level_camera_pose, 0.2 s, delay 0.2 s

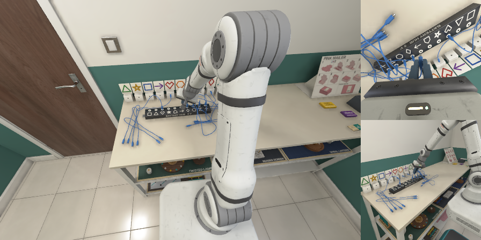R 23 542 603, -16 87 46, -94 -27 19, 10. Base. Camera 687, 0 76 65, 100 0 0
R506635401484587546406473519010 B500500500

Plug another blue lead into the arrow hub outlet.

R502644415489568573401494491000
